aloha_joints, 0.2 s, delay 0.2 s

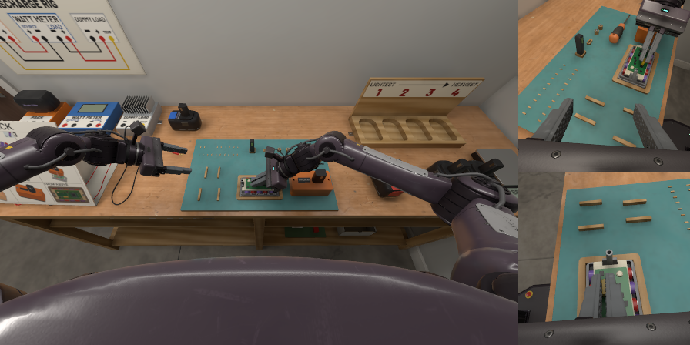R joints 51 41 -73 99 -49 3 -137, 443 13 949, 0 72 -69, 100 0 0, 5. L joints 75 83 -94 109 -33 28 -128, 472 233 1041, 27 -74 -61, -94 -34 0, 73. Torso joints 833. Base. Head 0 58. Camera 124 1 1529, 53 0 -85, 0 -100 0
[1.301, 1.455, -1.638, 1.911, -0.578, 0.484, -2.229, 0.66, 0.893, 0.724, -1.280, 1.724, -0.856, 0.051, -2.399, 0.04, 0.833, 0.000, 0.000, 0.000, -0.003, 1.012]

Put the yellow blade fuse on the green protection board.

[1.300, 1.455, -1.638, 1.910, -0.577, 0.484, -2.230, 0.66, 0.892, 0.723, -1.281, 1.722, -0.855, 0.051, -2.401, 0.13, 0.833, 0.000, 0.000, 0.000, -0.006, 1.011]
